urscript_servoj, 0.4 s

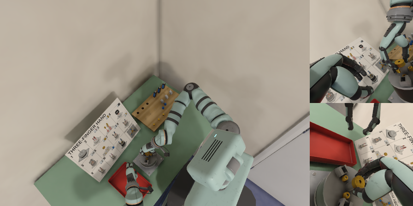R joints 77 50 -86 129 57 -70 89, 384 -34 931, 0 0 -100, 77 64 0, 17, tips 9 27 103, 21 56 105, 6 56 104. L joints 63 72 -84 140 5 -46 115, 390 87 978, 23 -46 -86, -79 42 -44, 24, tips 13 -21 104, 18 -58 105, 4 -58 105. Torso joints 283. Base. Camera 130 259 2086, 30 -44 -85, -84 -54 -1
servoj([1.3478, 0.8804, -1.5009, 2.2480, 0.9987, -1.2270, 1.5501]) # right
rq_move(203) # right
set_thumb([0.009, 0.027, 0.103]) # right
set_index([0.021, 0.056, 0.105]) # right
set_middle([0.006, 0.056, 0.104]) # right
servoj([1.0924, 1.2651, -1.4693, 2.4413, 0.0906, -0.8005, 2.0130]) # left
rq_move(178) # left
set_thumb([0.013, -0.021, 0.104]) # left
set_index([0.018, -0.058, 0.105]) # left
set_middle([0.004, -0.058, 0.105]) # left
set_torso([0.283])
set_base([0.000, 0.000, 0.0000])

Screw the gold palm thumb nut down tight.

servoj([1.3455, 0.8575, -1.4967, 2.2652, 1.0094, -1.3368, 1.6855]) # right
rq_move(251) # right
set_thumb([0.023, 0.056, 0.088]) # right
set_index([0.017, 0.035, 0.097]) # right
set_middle([0.005, 0.038, 0.096]) # right
servoj([1.0922, 1.2644, -1.4693, 2.4440, 0.0916, -0.8050, 2.0131]) # left
rq_move(179) # left
set_index([0.018, -0.058, 0.106]) # left
set_base([0.000, 0.000, 0.0001])
